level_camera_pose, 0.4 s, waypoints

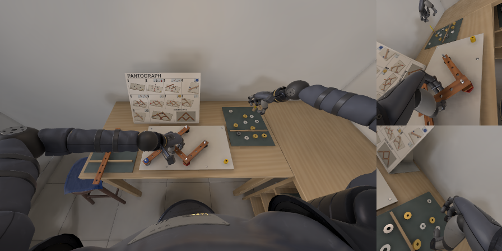R 365 499 492, 0 100 0, -39 0 92, 26, tips 16 18 107, 16 75 107, 6 44 74, -10 40 66, -21 39 59. L -58 576 286, 0 100 1, -71 0 -71, 20, tips 14 -29 124, 23 -64 125, 6 -64 125, -10 -43 56, -22 -42 51. Base. Head -9 53. Camera 640, 0 80 61, 100 0 0
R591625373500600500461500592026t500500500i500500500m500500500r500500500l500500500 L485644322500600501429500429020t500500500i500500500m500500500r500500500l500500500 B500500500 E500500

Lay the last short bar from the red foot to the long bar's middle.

Rl499500500 L485647321500600501429500429004t501494499i500503500m500503499r500501500
